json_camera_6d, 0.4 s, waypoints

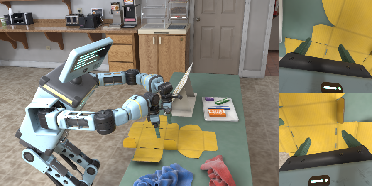R 107 216 1625, 21 88 42, -2 43 -90, 100. L 196 164 1812, 18 92 34, -13 36 -92, 88. Base. Camera 952, -5 -91 -40
{"right": {"position": [0.107, 0.216, 1.625], "rotation": [0.978, -0.176, -0.108, -0.022, 0.433, -0.901], "gripper": 0.100}, "left": {"position": [0.196, 0.164, 1.812], "rotation": [0.974, -0.125, -0.187, -0.131, 0.363, -0.923], "gripper": 0.088}, "base": [0.000, 0.000, 0.000]}

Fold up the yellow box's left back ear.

{"right": {"position": [0.074, 0.264, 1.671], "rotation": [0.978, -0.204, -0.037, 0.049, 0.396, -0.917], "gripper": 0.100}, "left": {"position": [0.222, 0.173, 1.838], "rotation": [0.981, -0.154, -0.119, -0.058, 0.353, -0.934], "gripper": 0.082}, "base": [0.000, 0.000, 0.000]}
